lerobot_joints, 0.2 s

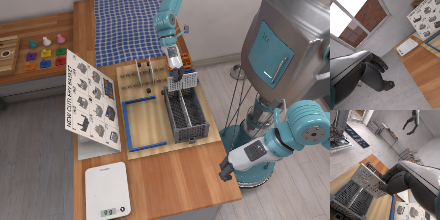R joints 89 40 -97 93 114 -47 -40, 466 -83 243, 1 9 -100, 14 99 9, 0, tips 16 40 124, 23 53 125, 4 53 125. L joints 87 73 -64 105 76 -80 30, 480 390 393, 0 0 -100, -100 1 0, 40, tips 15 -19 124, 21 -74 125, 4 -74 125. Torso joints 497. Base. Camera 706 564 1027, -15 -54 -83, -94 34 -5
{"right_j1.pos": 89.4, "right_j2.pos": 39.8, "right_j3.pos": -96.5, "right_j4.pos": 93.5, "right_j5.pos": 114.1, "right_j6.pos": -46.7, "right_j7.pos": -40.2, "right_grip.pos": 0, "right_thumb_x.pos": 16.2, "right_thumb_y.pos": 39.8, "right_thumb_z.pos": 124.1, "right_index_x.pos": 22.8, "right_index_y.pos": 53.0, "right_index_z.pos": 125.1, "right_middle_x.pos": 4.4, "right_middle_y.pos": 53.4, "right_middle_z.pos": 124.7, "left_j1.pos": 87.1, "left_j2.pos": 73.0, "left_j3.pos": -63.6, "left_j4.pos": 104.9, "left_j5.pos": 75.9, "left_j6.pos": -79.7, "left_j7.pos": 30.0, "left_grip.pos": 42, "left_thumb_x.pos": 14.8, "left_thumb_y.pos": -19.1, "left_thumb_z.pos": 124.2, "left_index_x.pos": 21.0, "left_index_y.pos": -73.9, "left_index_z.pos": 125.2, "left_middle_x.pos": 4.2, "left_middle_y.pos": -74.3, "left_middle_z.pos": 125.4, "t1.pos": 497.1, "forward.pos": 0.0, "left.pos": 0.0, "turn_left.pos": 0.0}

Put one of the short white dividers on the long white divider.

{"right_j1.pos": 86.8, "right_j2.pos": 40.0, "right_j3.pos": -96.5, "right_j4.pos": 92.9, "right_j5.pos": 113.3, "right_j6.pos": -45.0, "right_j7.pos": -42.0, "right_grip.pos": 0, "right_thumb_x.pos": 18.8, "right_thumb_y.pos": 60.0, "right_thumb_z.pos": 116.0, "right_index_x.pos": 20.3, "right_index_y.pos": 39.7, "right_index_z.pos": 119.3, "right_middle_x.pos": 4.7, "right_middle_y.pos": 45.9, "right_middle_z.pos": 120.5, "left_j1.pos": 87.1, "left_j2.pos": 72.9, "left_j3.pos": -63.6, "left_j4.pos": 104.9, "left_j5.pos": 75.9, "left_j6.pos": -79.7, "left_j7.pos": 30.1, "left_grip.pos": 42, "left_thumb_x.pos": 14.6, "left_thumb_y.pos": -18.8, "left_thumb_z.pos": 124.0, "left_index_x.pos": 21.0, "left_index_y.pos": -74.1, "left_index_z.pos": 125.2, "left_middle_x.pos": 4.3, "left_middle_y.pos": -74.5, "left_middle_z.pos": 124.9, "t1.pos": 497.1, "forward.pos": 0.0, "left.pos": 0.0, "turn_left.pos": 0.0}
